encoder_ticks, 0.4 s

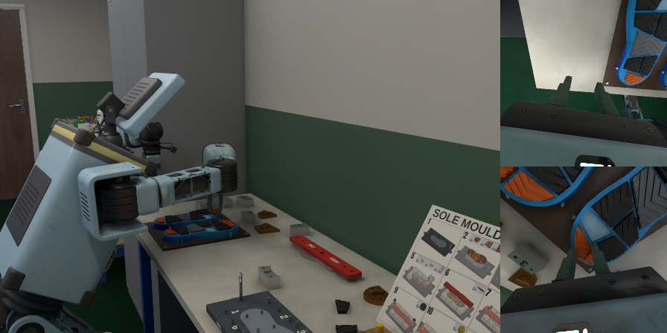R joints 123 -2 -89 69 92 -92 18, 532 72 46, 0 0 -100, -80 60 0, 29. L joints 135 62 -84 134 108 -98 -123, 362 250 124, 0 0 -100, -28 -96 0, 44. Torso joints 357. Base. Camera -315 -1472 584, 53 82 -21, 84 -55 -1
3444,2022,1040,2828,3092,1002,2250,29,3584,2758,1089,3573,3273,931,649,44,357,0,0,2048

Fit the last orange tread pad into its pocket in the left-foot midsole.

3439,2023,1037,2831,3088,1006,2252,23,3583,2758,1090,3573,3273,931,649,44,357,0,0,2048
